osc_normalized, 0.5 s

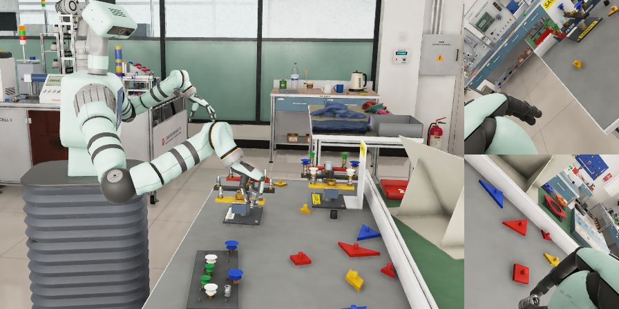R 480 -434 954, 2 -1 -100, 90 -44 2, 4, tips 13 25 104, 14 47 106, 6 37 53. L 400 411 1038, 0 0 -100, -98 17 0, 81, tips 13 10 103, 18 -89 104, 3 -90 105. Base. Camera 252 -1683 1382, 13 96 -23, 99 -13 1

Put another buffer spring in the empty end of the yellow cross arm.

[0.217, 0.685, 0.109, -0.008, -0.014, -0.005, 1.00, 0.000, 0.000, 0.000, 0.000, 0.000, 0.000, 0.000, 0.000, 0.000, 0.001, 0.002, -0.001, 0.000, 0.000, 0.000, -1.00, 0.000, 0.000, 0.000, 0.000, 0.000, 0.000, 0.000, 0.000, 0.000, 0.000, 0.000, 0.000]
